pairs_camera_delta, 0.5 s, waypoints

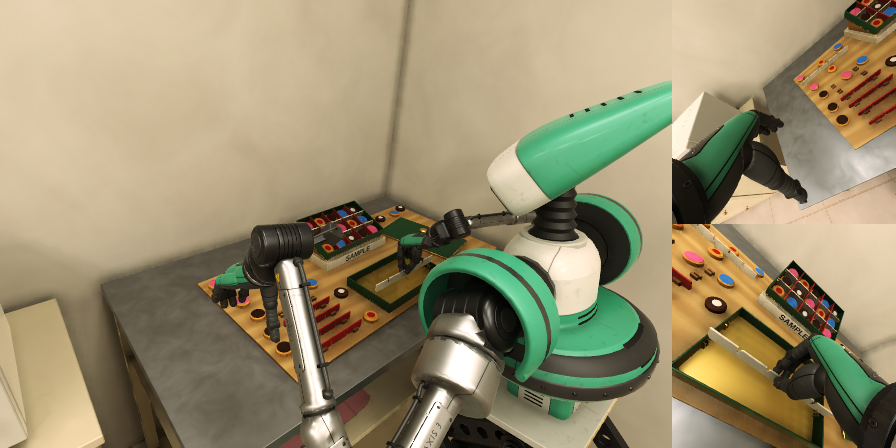R 204 129 1140, -11 86 50, -70 -42 57, 0, tips 16 39 125, 25 53 126, 6 52 126, -10 42 58, -22 41 52. L -135 154 659, -6 89 45, 65 38 -66, 96, tips 15 12 123, 21 -106 124, 4 -106 125, -13 -107 122, -28 -104 102. Base. Camera 689, 6 -89 -45

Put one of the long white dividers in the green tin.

R: position x=-1 y=+16 z=+8 rotation rx=+0.5 ry=-0.6 rz=+0.2 thumb thumb_x=+1 thumb_y=+10 thumb_z=-3 index index_x=-1 index_y=-4 index_z=-1 middle middle_x=-1 middle_y=-6 middle_z=-3 ring ring_x=+0 ring_y=+0 ring_z=+0 little little_x=+0 little_y=+0 little_z=+0 | L: position x=+0 y=+0 z=+0 | base forward=+0 left=-1 turn_left=+0.0
